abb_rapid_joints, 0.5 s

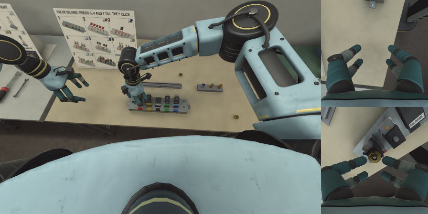R joints 97 2 -109 92 -77 64 47, 370 96 93, -9 12 -99, -80 -60 0, 27, tips 19 -22 109, 19 22 109, -19 22 109, -19 -22 109. L joints 100 87 -100 119 101 -83 31, 388 322 166, 0 -22 -98, -100 2 0, 58, tips 19 37 131, 19 -37 131, -19 -36 131, -19 37 131. Torso joints 714. Base. Camera 112 -3 570, 39 -4 -92, -9 -100 0
T_ROB_R: MoveAbsJ [97.0,2.3,-109.1,91.6,-77.2,64.3,47.5], vmax, fine, tool0;
T_ROB_R: g_MoveTo 27.1;
T_ROB_R: Set_thumb [18.6,-21.6,109.0];
T_ROB_R: Set_index [18.6,21.7,108.9];
T_ROB_R: Set_middle [-18.6,21.5,109.2];
T_ROB_R: Set_ring [-18.6,-21.6,109.1];
T_ROB_L: MoveAbsJ [100.0,86.6,-100.3,119.4,100.8,-82.7,30.8], vmax, fine, tool0;
T_ROB_L: g_MoveTo 57.7;
T_ROB_L: Set_thumb [18.6,37.1,131.2];
T_ROB_L: Set_index [18.6,-36.8,131.3];
T_ROB_L: Set_middle [-18.6,-36.3,130.8];
T_ROB_L: Set_ring [-18.6,36.8,131.0];
Set_torso [714.0];
Set_base [0.0,0.0,0.0];

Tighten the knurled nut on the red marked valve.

T_ROB_R: MoveAbsJ [94.7,-0.1,-106.6,87.5,-76.5,77.9,-31.2], vmax, fine, tool0;
T_ROB_R: g_MoveTo 26.9;
T_ROB_R: Set_thumb [18.6,-21.9,109.1];
T_ROB_R: Set_index [18.6,22.1,109.0];
T_ROB_R: Set_middle [-18.6,21.6,109.1];
T_ROB_R: Set_ring [-18.6,-21.6,109.0];
T_ROB_L: MoveAbsJ [100.2,86.6,-100.1,119.4,101.0,-83.1,30.9], vmax, fine, tool0;
T_ROB_L: g_MoveTo 58.1;
T_ROB_L: Set_thumb [18.6,36.7,131.1];
T_ROB_L: Set_index [18.6,-36.6,131.3];
T_ROB_L: Set_middle [-18.6,-36.2,130.7];
T_ROB_L: Set_ring [-18.6,37.1,131.1];
Set_torso [711.8];
Set_base [0.2,0.0,0.0];
